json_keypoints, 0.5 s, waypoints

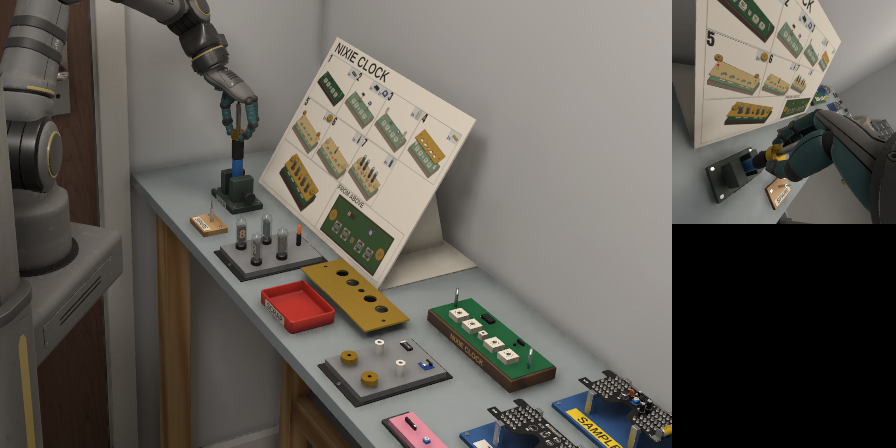R 463 -184 935, 0 0 -100, -34 -94 0, 17, tips 12 22 104, 20 52 106, 6 52 105. Camera -1169 -741 1659, 87 20 -46, 25 -97 6
{"arm": {"points": [463.2, -184.1, 1055.2, 469.6, -167.0, 935.2, 456.8, -201.9, 935.3], "thumb": [12.5, 21.9, 104.4], "index": [20.5, 52.0, 105.9], "middle": [5.6, 51.5, 105.2]}}

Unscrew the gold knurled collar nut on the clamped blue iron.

{"arm": {"points": [464.0, -184.2, 1054.8, 460.5, -173.5, 934.9, 466.2, -194.9, 934.8], "thumb": [13.5, 34.4, 101.3], "index": [18.9, 43.7, 102.9], "middle": [4.7, 46.4, 102.8]}}
